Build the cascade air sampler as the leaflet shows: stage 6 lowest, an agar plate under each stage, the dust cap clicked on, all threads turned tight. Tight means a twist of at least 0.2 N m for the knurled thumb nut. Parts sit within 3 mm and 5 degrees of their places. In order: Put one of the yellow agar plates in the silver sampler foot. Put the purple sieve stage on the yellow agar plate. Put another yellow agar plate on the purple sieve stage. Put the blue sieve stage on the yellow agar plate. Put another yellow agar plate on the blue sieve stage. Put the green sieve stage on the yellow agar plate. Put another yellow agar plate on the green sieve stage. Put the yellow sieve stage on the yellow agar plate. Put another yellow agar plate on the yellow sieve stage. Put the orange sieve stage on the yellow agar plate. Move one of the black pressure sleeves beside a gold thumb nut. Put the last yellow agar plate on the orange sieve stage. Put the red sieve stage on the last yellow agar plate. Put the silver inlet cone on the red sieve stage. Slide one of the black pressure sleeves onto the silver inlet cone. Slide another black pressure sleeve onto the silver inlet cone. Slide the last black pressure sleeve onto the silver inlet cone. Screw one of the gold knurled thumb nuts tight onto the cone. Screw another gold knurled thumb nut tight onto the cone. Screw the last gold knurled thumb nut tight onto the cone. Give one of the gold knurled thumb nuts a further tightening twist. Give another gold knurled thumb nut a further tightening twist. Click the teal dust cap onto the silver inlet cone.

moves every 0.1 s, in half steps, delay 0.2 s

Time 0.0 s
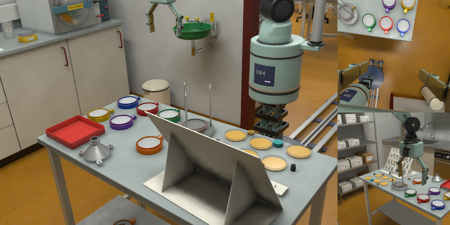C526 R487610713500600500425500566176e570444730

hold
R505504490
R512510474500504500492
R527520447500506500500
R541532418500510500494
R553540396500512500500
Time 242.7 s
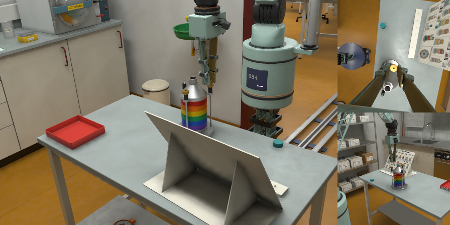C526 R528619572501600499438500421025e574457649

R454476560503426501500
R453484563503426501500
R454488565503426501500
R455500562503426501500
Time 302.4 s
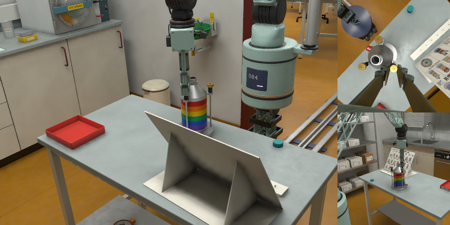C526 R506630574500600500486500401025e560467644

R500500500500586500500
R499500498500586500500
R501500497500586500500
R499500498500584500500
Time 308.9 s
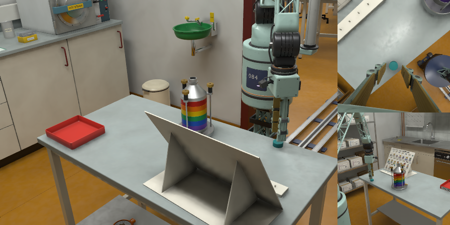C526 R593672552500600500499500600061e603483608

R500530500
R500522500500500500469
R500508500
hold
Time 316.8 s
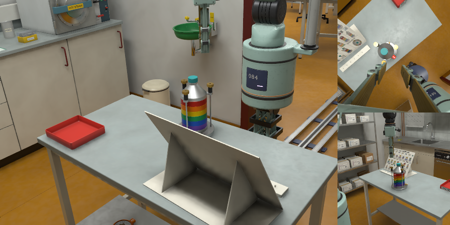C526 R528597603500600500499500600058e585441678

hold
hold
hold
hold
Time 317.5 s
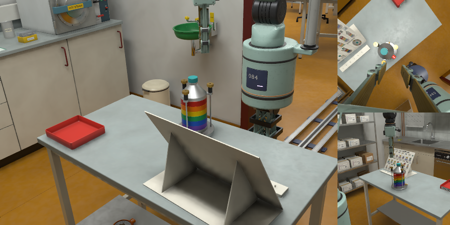C526 R528597603500600500499500600058e585441678

done
